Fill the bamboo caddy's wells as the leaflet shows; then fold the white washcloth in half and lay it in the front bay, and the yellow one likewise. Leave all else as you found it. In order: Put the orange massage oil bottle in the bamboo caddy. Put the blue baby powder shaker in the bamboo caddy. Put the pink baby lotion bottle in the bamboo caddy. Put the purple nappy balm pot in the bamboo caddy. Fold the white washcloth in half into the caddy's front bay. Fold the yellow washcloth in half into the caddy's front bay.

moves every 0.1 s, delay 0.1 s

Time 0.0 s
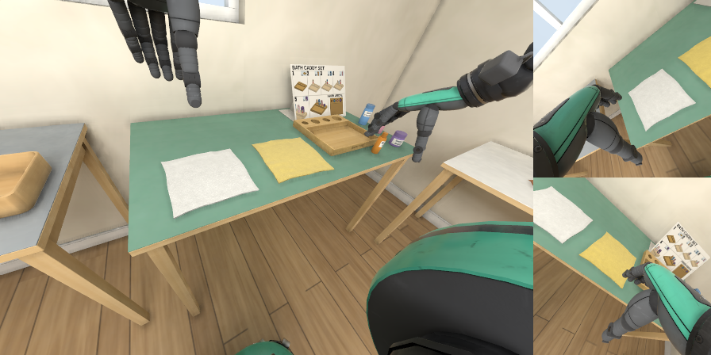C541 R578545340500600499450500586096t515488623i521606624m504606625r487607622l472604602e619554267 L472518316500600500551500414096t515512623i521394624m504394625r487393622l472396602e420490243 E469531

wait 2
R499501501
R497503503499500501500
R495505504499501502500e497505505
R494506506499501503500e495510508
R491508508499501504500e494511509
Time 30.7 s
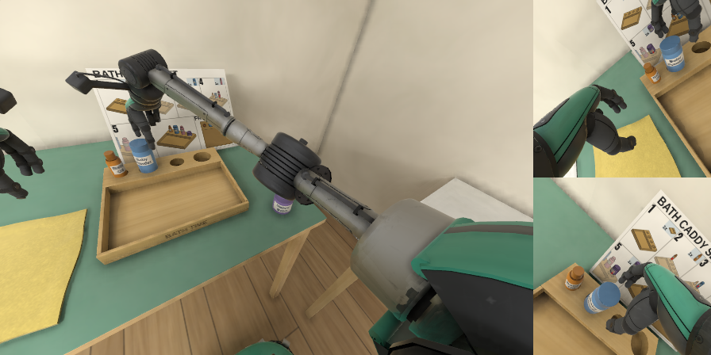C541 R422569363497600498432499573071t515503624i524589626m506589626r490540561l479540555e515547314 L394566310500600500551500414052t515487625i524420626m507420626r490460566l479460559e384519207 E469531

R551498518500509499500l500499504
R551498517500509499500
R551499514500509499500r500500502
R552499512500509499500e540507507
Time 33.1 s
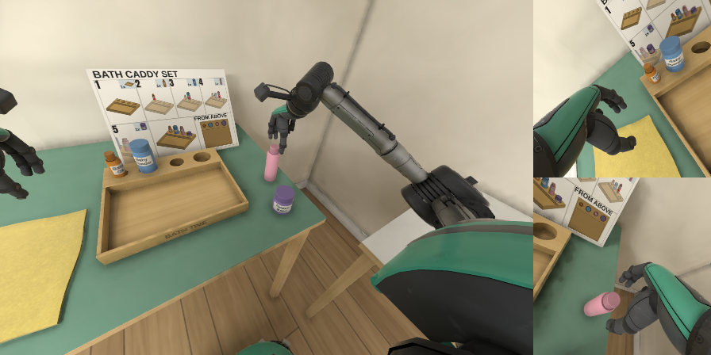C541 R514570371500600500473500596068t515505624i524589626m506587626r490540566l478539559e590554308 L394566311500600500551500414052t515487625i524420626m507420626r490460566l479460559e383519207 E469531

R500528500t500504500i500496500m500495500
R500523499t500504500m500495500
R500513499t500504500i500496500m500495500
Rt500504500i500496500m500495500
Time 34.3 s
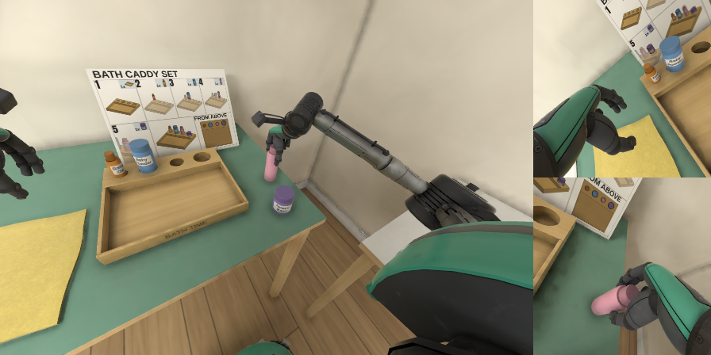C541 R514582370500600500473500596037t515519625i524572626m506570626r490540566l478539559e593557305 L394566310500600500551500414052t515487625i524420626m507420626r490460566l479460559e383519207 E469531

Rt501513498i499494499m499495498r500500498l501501498
Rt502521495i499491497m499491496r500500497
Rt502522494i498489497m500490496r500500497l501501497
Rt502522495i498487497m500489496r500500497
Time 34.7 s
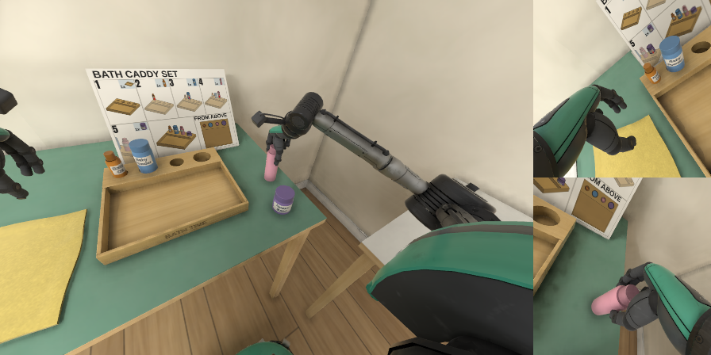C541 R514582370500600500473500596034t515521624i524571625m506569625r490540564l479540557e593557305 L394566310500600500551500414052t515487625i524420626m507420626r490460566l479460559e383519207 E469531

Rr500500497l500500498
Rr500500497l500500498
Ri499488497r500500497l500500498
R500498500
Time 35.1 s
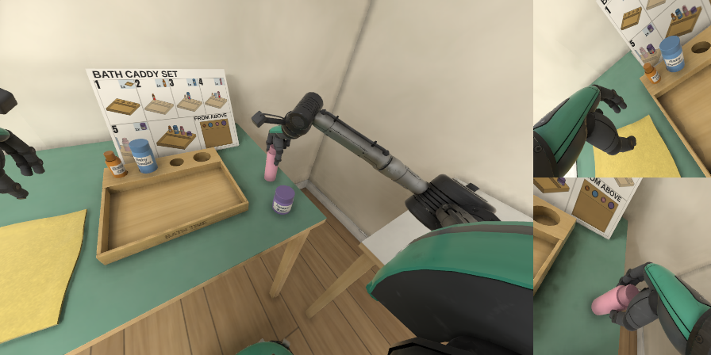C541 R514582370500600500473500596034t515520624i524571626m506568625r490540560l479540555e593557305 L394566310500600500551500414052t515487625i524420626m507420626r490460566l479460559e383519207 E469531

Rr500501497l500501498
hold
hold
R500493500m500490497r500501499l500501498
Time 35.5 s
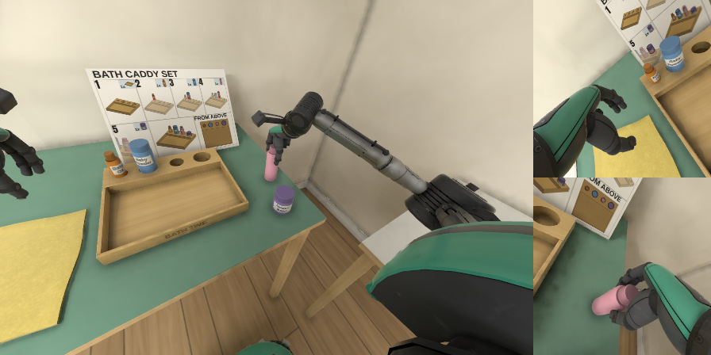C541 R514582370500600500473500596034t515520624i524570625m506568625r490541557l478541552e593557305 L394566310500600500551500414052t515487625i524420626m507420626r490460566l479460559e383519207 E469531

R500486500
R495476500
R488470499r499501499
R473473500500498500500
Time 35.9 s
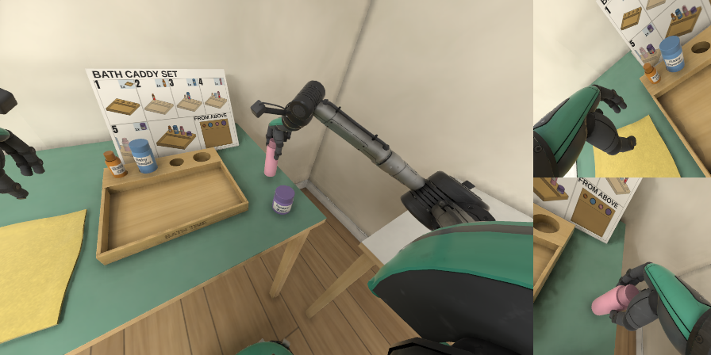C541 R512575371500600500473500596034t515520624i524570625m506568625r490542557l478542551e591556307 L394566310500600500551500414052t515487625i524420626m507420626r490460566l479460559e383519207 E469531

R458482501500496500500
R448489501500494500500
R446493501500494500500
R446495501500495500500e455498514
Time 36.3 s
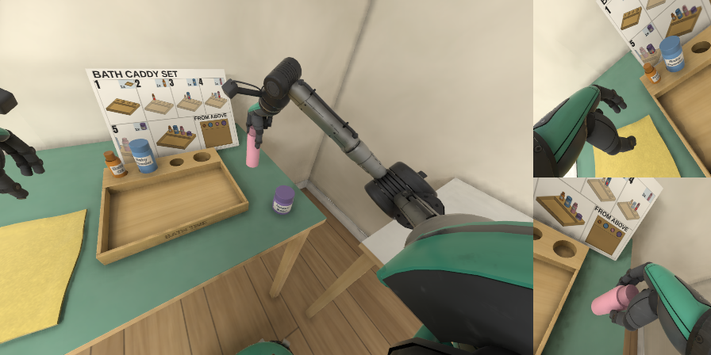C541 R495568371501600500467501594034t515520624i524570625m506568625r490542556l478542551e575558315 L394566310500600500551500414052t515487625i524420626m507420626r490460566l479460559e383519207 E469531

R446495501501495501500e456495511
R446495501501495501500
R446496500501495501500
R446496500501495501500
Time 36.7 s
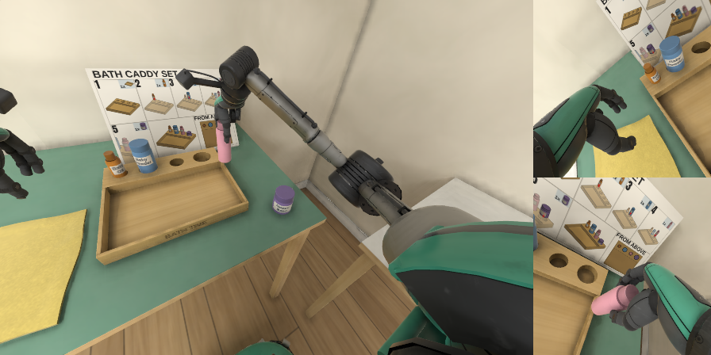C541 R471566371501600500460501592034t515520624i524570625m506568625r490542556l478542551e555556320 L394566310500600500551500414052t515487625i524420626m507420626r490460566l479460559e383519207 E469531

R446496501500495501500
R446495502500495501500
R447496501501496501500
R453499500501496501500
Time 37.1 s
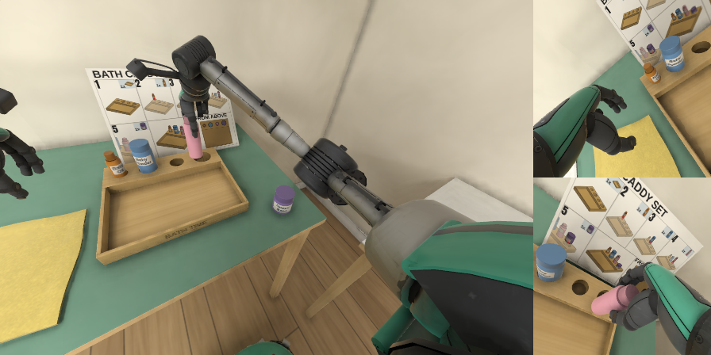C541 R448564372500600499453501588034t515520624i524570625m506568625r490542556l478542551e534551320 L394566310500600500551500414052t515487625i524420626m507420626r490460566l479460559e383519207 E469531

R462503500501496501500
R477509501
R490512501
R498510501
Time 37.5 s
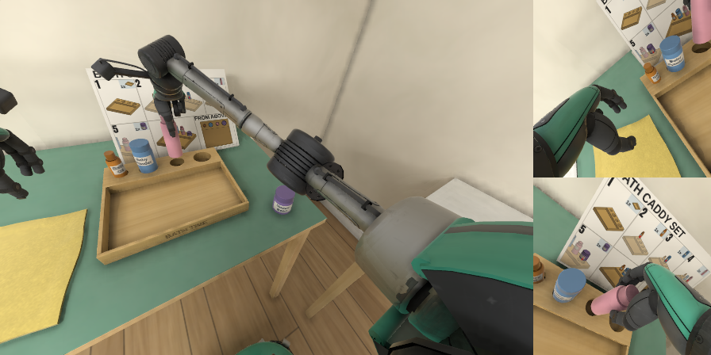C541 R434566372501600500450500586034t515520624i524570625m506568625r490542556l478542551e520546316 L394566310500600500551500414052t515487625i524420626m507420626r490460566l479460559e384519207 E469531

hold
hold
hold
R501504499
R502510499499500501500
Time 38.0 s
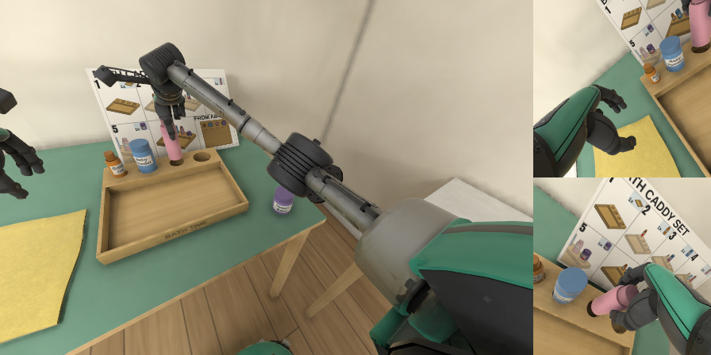C541 R434568372500600501450499586034t515520624i524570625m506568625r490542556l478542551e520548316 L394566310500600500551500414052t515487625i524420626m507420626r490460566l479460559e383519207 E469531

R502514499
R501515499
R500515499
R500515500e504505501
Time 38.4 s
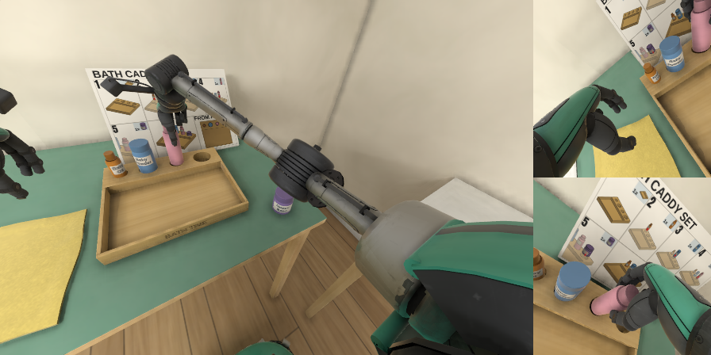C541 R434574371499600500450500586034t515520624i524570625m506568625r490542556l478542551e522551316 L394566310500600500551500414052t515487625i524420626m507420626r490460566l479460559e383519207 E469531

R500514500e504504501
R501511500
R501506499
hold
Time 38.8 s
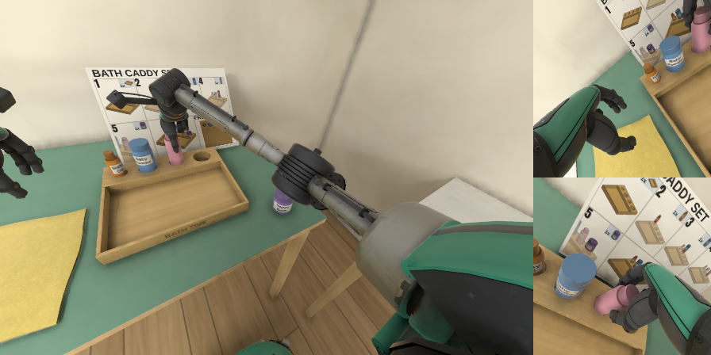C541 R434579371499600500450500586034t515520624i524570625m506568625r490542556l478542551e523553316 L394566310500600500551500414052t515487625i524420626m507420626r490460566l479460559e383519207 E469531

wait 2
Rt501512498i499494499m500495499
R501503500t499500500i500499500m500499500
R501502500t500499500i500501500m500501500
R500501500t500499500i500502500m500502500
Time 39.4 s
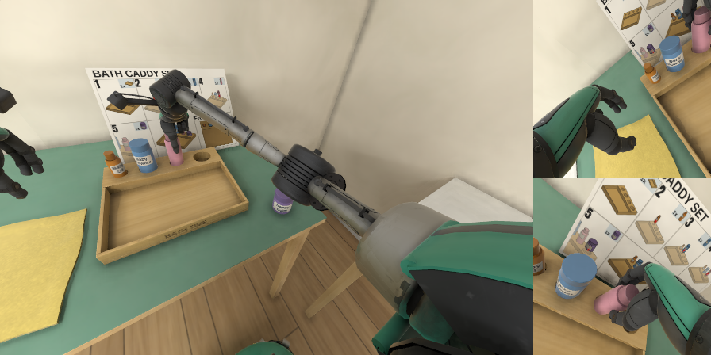C541 R434579372499600500450499586035t515520624i524571626m506568626r490542556l478542551e523553316 L394566310500600500551500414052t515487625i524420626m507420626r490460566l479460559e383519207 E469531

R500499500t500499500i500502500m500503500
R500494500t500498500i500502500m500503500
R501484499t500492500i500508500m500510500r500500503l500499503
R505475499t500488500i499513500m500515500r500499504
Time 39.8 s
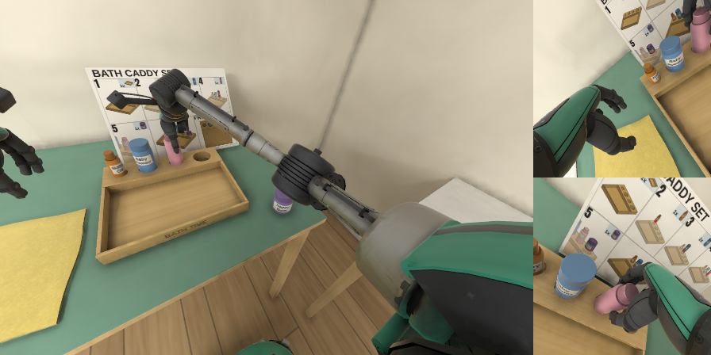C541 R434579371499600500450500586040t515518624i524574626m506571626r490542556l478542551e523553316 L394566310500600500551500414052t515487625i524420626m507420626r490460566l479460559e383519207 E469531

R519473497500504500500t500484500i499516500m500518500r501497504l501498506
R535479494500509500500t500483500i499517500m500518500r500499505l500499504
R547492492500512500500i500512500m500513500l500500503
R553505491499513499500t500495500r500501503l500500502
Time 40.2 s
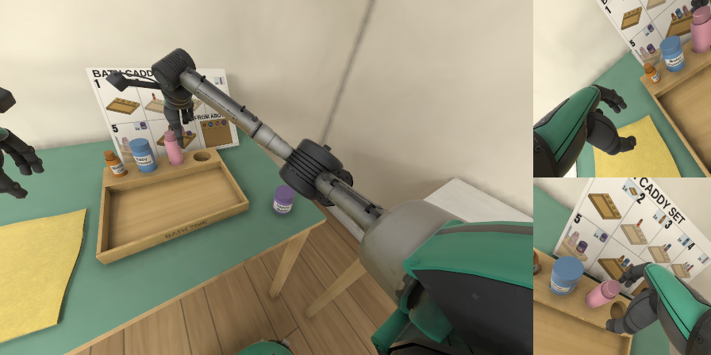C541 R442569370498600500455499589076t515501625i524592626m506591626r490540561l478540556e529552318 L394566310500600500551500414052t515487625i524420626m507420626r490460566l479460559e384519207 E469531

R555511489499514499500t500499500r500500502
R555511487499514499500r500500502e546514499
R554510484499513499500r500500502l501500501
R553509482499511499500
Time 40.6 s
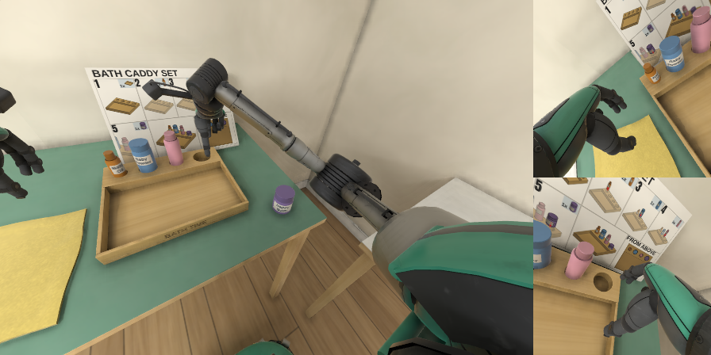C541 R465572366498600500474499596088t515495625i524598626m506598626r490540565l478540558e548560319 L394566310500600500551500414052t515487625i524420626m507420626r490460566l479460559e383519207 E469531

R552509479499510498500
R551508477499510498500l500499501
R550508474499509499500
R550508473499509499500e547498485
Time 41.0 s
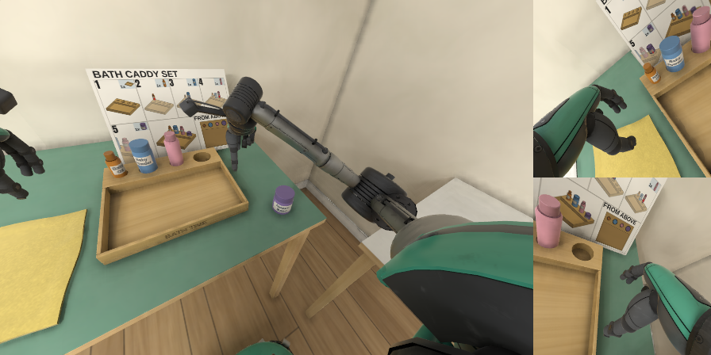C541 R487576357499600500489499599088t515495625i524598626m506598626r490541566l479540559e566564315 L394566310500600500551500414052t515487625i524420626m507420626r490460566l479460559e383519207 E469531

R549507472499509499500e548492483
R549507472499509499500
R547507473499509499500
R544507475499508499500
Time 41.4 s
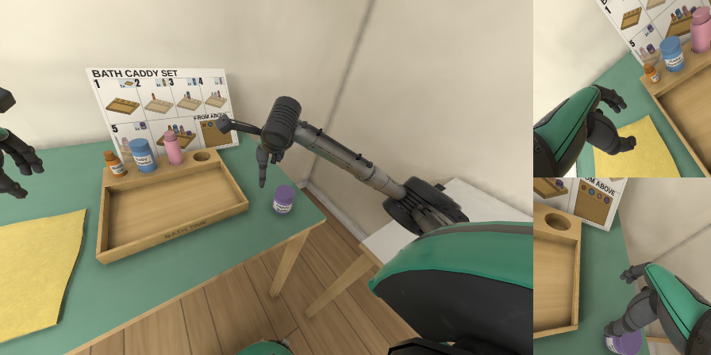C541 R507579346499600501502499600088t515495625i524598626m506598626r490541566l478539560e587561307 L394566310500600500551500414052t515487625i524420626m507420626r490460566l479460559e383519207 E469531

R535505481499506499500
R524503487499504499500
R512502493
R504501497499501499500
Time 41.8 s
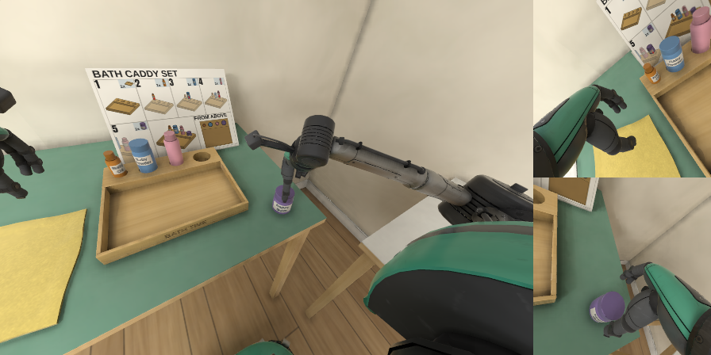C541 R522582338500600500512500599088t515495625i524598626m506598626r490541566l478539560e603549299 L394566310500600500551500414052t515487625i524420626m507420626r490460566l479460559e383519207 E469531

hold
hold
R499507499t500502500i500499500m500498500
R498514499t500504500i500497500m500496500
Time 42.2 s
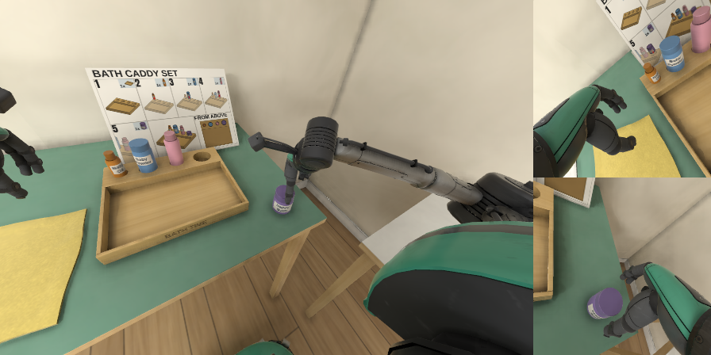C541 R524582337500600500513500599088t515495625i524598626m506598626r490541566l478539560e604548298 L394566310500600500551500414052t515487625i524420626m507420626r490460566l479460559e383519207 E469531

R498519499t500504500
R499520499501500500500t500504500i500497500m500496500
R500519499t500504500i500497500m500496500
R500515499t500504500m500496500
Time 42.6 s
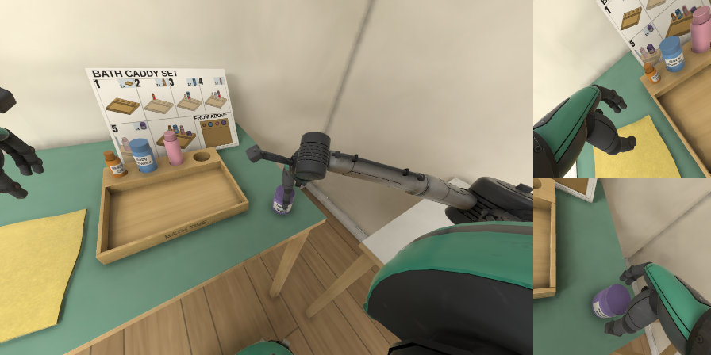C541 R523589337500600500513500599080t515500625i524595626m506594626r490541566l478539560e604550297 L394566310500600500551500414052t515487625i524420626m507420626r490460566l479460559e383519207 E469531

R500508500t500503500i500497500m500495500
Rt500503500m500495500
Rt500503500i500497500m500495500
Rt500503500i500497500m500495500
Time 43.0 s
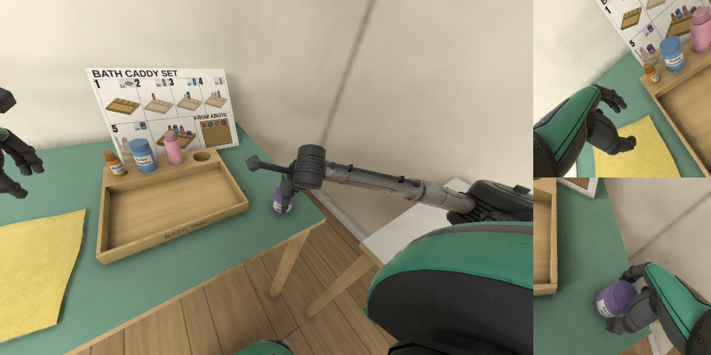C541 R523593337500600500513500599071t515504625i524591626m506588626r490541566l478539560e604550297 L394566310500600500551500414052t515487625i524420626m507420626r490460566l479460559e383519207 E469531

Rt500503500m500495500
Rt500503500i500497500m500495500
Rt500503500m500495500
Rt500503500i500497500m500494500
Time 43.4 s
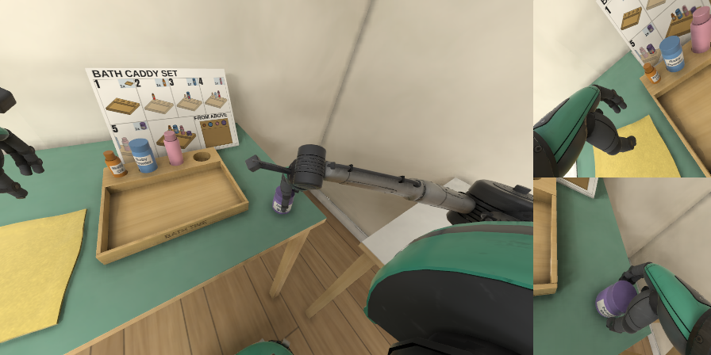C541 R523593337500600500513500599063t515507625i524588626m506582626r490541566l478539560e604550297 L394566310500600500551500414052t515487625i524420626m507420626r490460566l479460559e383519207 E469531

Rt500503500i500497500m500499500
Rt500504500
Ri500497500
Rt500499500i500496500
hold
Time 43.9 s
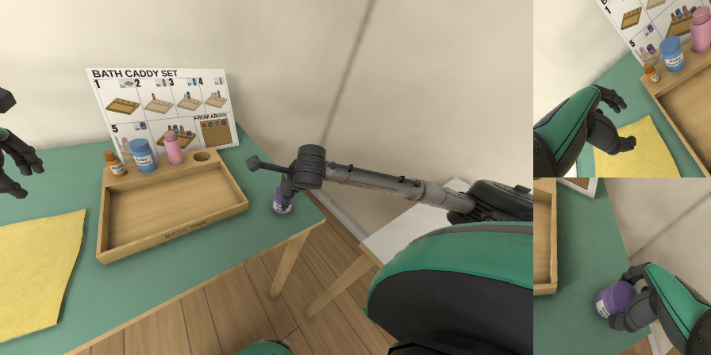C541 R523593337500600500513500599056t515511625i523584626m506580626r490541566l478539560e604550297 L394566310500600500551500414052t515487625i524420626m507420626r490460566l479460559e383519207 E469531

Ri500496500
Ri500495500
hold
Rt500507500i500497500m500496499l500500499
Rt501516499i499494499m500492498r500500497l501500497
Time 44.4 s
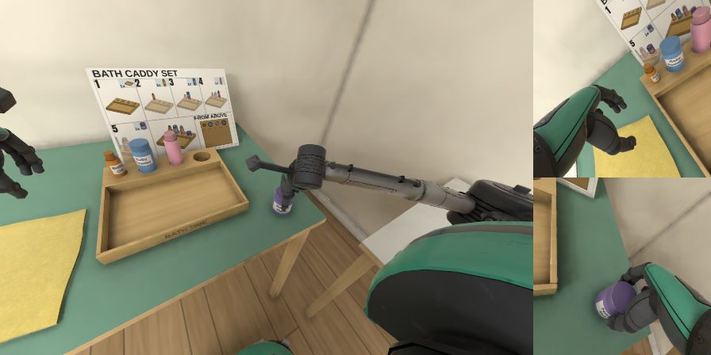C541 R523593337500600500513500599055t515509625i524579626m506580626r490541566l478539560e604550297 L394566310500600500551500414052t515487625i524420626m507420626r490460566l479460559e383519207 E469531

Rt501523497i499490498m500489497
Rr500500497l501501497
Rt502523496i499487498m500488497r500500497l501501497
hold
Rr500500497l500500498
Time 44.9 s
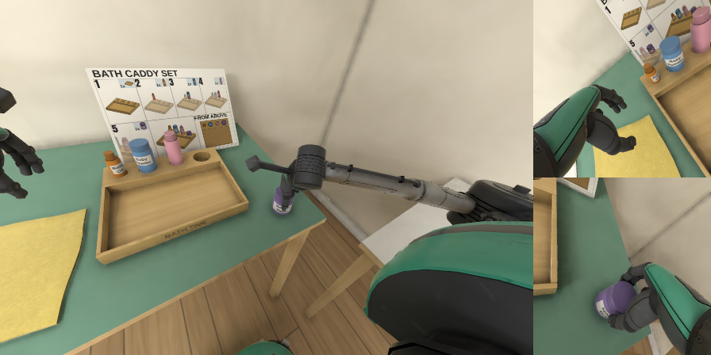C541 R523593337500600500513500599051t515512625i524579625m506578625r490541562l479540556e604550297 L394566310500600500551500414052t515487625i524420626m507420626r490460566l479460559e383519207 E469531

Rm500489498r500500497l500500498
hold
R500494500r500501497l500501498
R499487500
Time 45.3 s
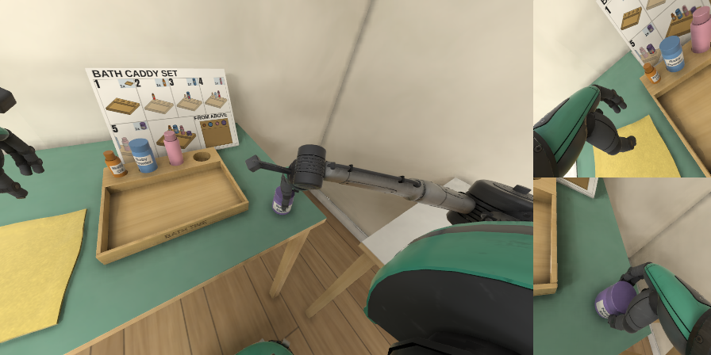C541 R523593337500600500513500599051t515512624i524578625m506577625r490540559l479540553e604550297 L394566310500600500551500414052t515487625i524420626m507420626r490460566l479460559e383519207 E469531

R496477502
R492468505
R482466512500496501500r499501499l500501499
R471469520499492501500e465520524
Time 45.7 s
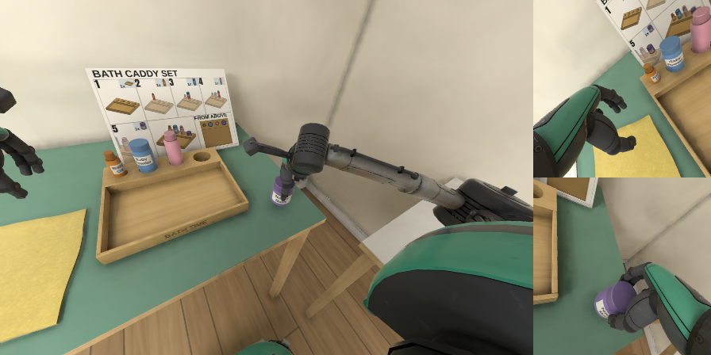C541 R520583338500600500512500599051t515512624i524578625m506577625r490541557l479541552e601553299 L394566310500600500551500414052t515487625i524420626m507420626r490460566l479460559e383519207 E469531

R461480526500489500500e458518526
R455491529500487500500
R453499530500487500500
R454503530501487501500
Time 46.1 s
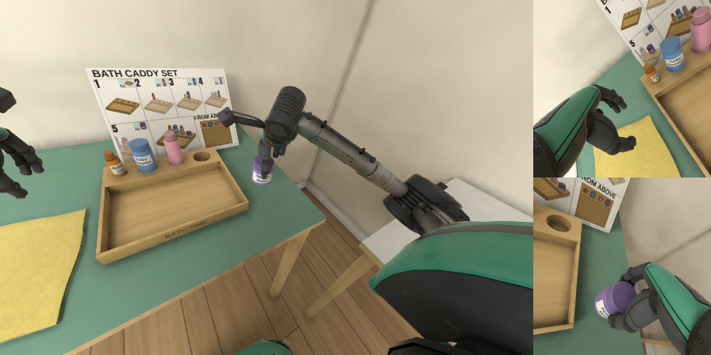C541 R503576349500600499495501600050t515512624i524578625m506577625r490542556l478542551e585561309 L394566310500600500551500414052t515487625i524420626m507420626r490460566l479460559e383519207 E469531

R454504530501487501500
R454503530501488501500
R453503530501488501500
R453504531501488501500
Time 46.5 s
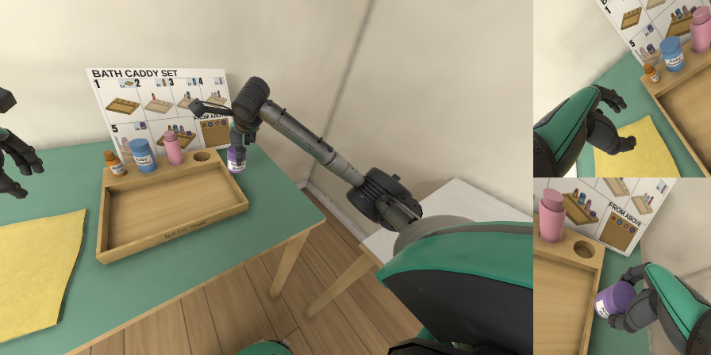C541 R483577362501600499476501597050t515512624i524578625m506577625r490542556l478542551e567563316 L394566310500600500551500414052t515487625i524420626m507420626r490460566l479460559e383519207 E469531

R454504531501488501500
R455503530501488501500
R459503527501489501500
R464503524501490502500e468487502
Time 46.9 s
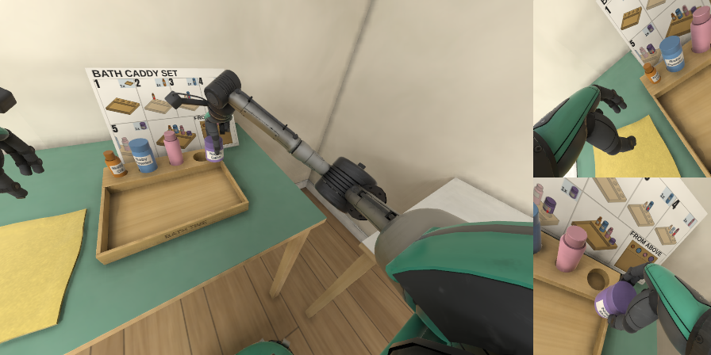C541 R463578375501600499459502591050t515512624i524578625m506577625r490542556l478542551e548560319 L394566310500600500551500414052t515487625i524420626m507420626r490460566l479460559e383519207 E469531

R473503519501493502500
R482502514501495501500
R490502507501497501500
hold
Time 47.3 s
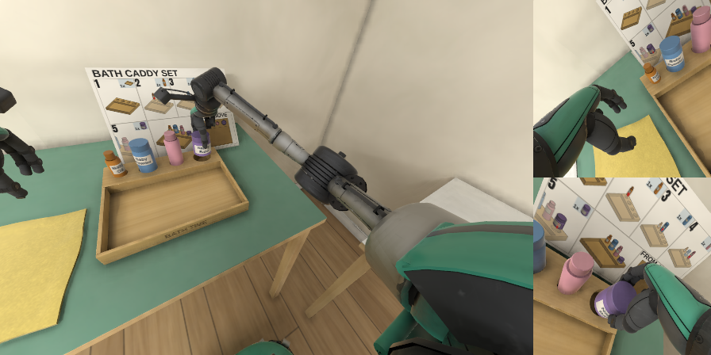C541 R452579382501600499450501586050t515512624i524578625m506577625r490542556l478542551e536555319 L394566310500600500551500414052t515487625i524420626m507420626r490460566l479460559e383519207 E469531

hold
hold
hold
R500499500
R500501500501500500500
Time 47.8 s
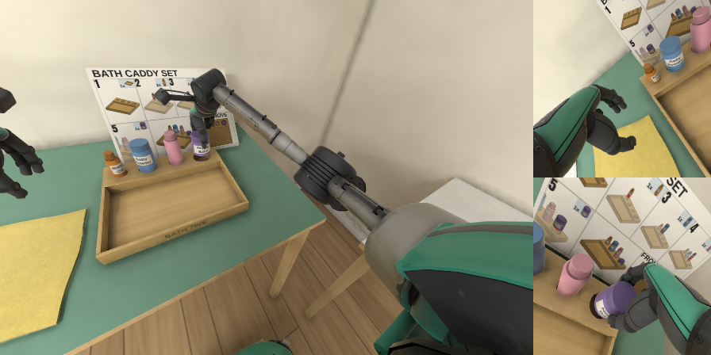C541 R452579382500600500450500586050t515512624i524578625m506577625r490542556l478542551e535555319 L394566310500600500551500414052t515487625i524420626m507420626r490460566l479460559e383519207 E469531

R500505499503500500500
R500510498503500500500
R500513499
R500515499
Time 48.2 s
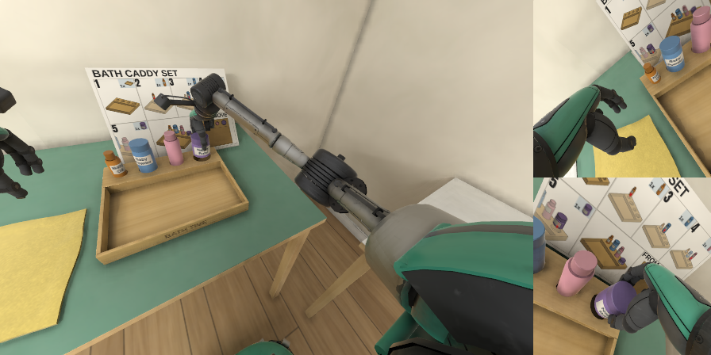C541 R452581382500600503450498586050t515512624i524578625m506577625r490542556l478542551e536557319 L394566310500600500551500414052t515487625i524420626m507420626r490460566l479460559e383519207 E469531

R500515500
R501514500
R501513500
R500510499
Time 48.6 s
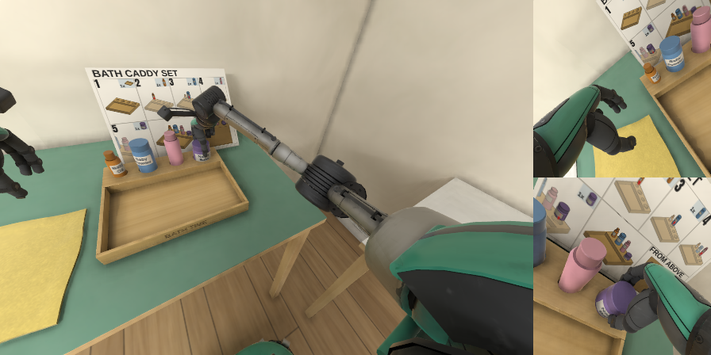C541 R452588382500600503450498586050t515512624i524578625m506577625r490542556l478542551e537560318 L394566310500600500551500414052t515487625i524420626m507420626r490460566l479460559e383519207 E469531

R500505499
hold
hold
Rt501513498i499492499m500493498r500501500
